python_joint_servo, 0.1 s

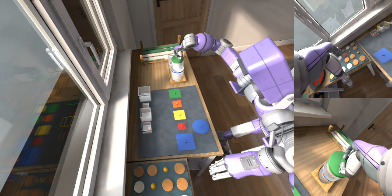R joints 154 88 -92 106 -123 108 -106, 437 -539 224, 2 -2 -100, 34 -94 3, 4, tips 17 33 106, 18 59 108, 6 45 63, -10 43 55. L joints 156 71 -67 120 97 -106 50, 407 271 338, 0 0 -100, -100 0 0, 96, tips 15 12 123, 21 -106 124, 4 -106 125, -13 -107 122. Torso joints 285. Base. Camera 626 380 915, 8 -63 -77, -99 5 -13
right.servo_j([2.680, 1.527, -1.611, 1.842, -2.138, 1.890, -1.842])
right.gripper.move(0.004)
right.move_thumb(0.017, 0.033, 0.106)
right.move_index(0.018, 0.059, 0.108)
right.move_middle(0.006, 0.045, 0.063)
right.move_ring(-0.010, 0.043, 0.055)
left.servo_j([2.731, 1.242, -1.173, 2.103, 1.699, -1.847, 0.875])
left.gripper.move(0.096)
left.move_thumb(0.015, 0.012, 0.123)
left.move_index(0.021, -0.106, 0.124)
left.move_middle(0.004, -0.106, 0.125)
left.move_ring(-0.013, -0.107, 0.122)
torso.move(0.285)
base.move(0.000, 0.000, 0.000)

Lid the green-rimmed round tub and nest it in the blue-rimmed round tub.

right.servo_j([2.675, 1.549, -1.604, 1.826, -2.152, 1.872, -1.877])
right.gripper.move(0.000)
right.move_thumb(0.018, 0.041, 0.102)
right.move_index(0.020, 0.050, 0.103)
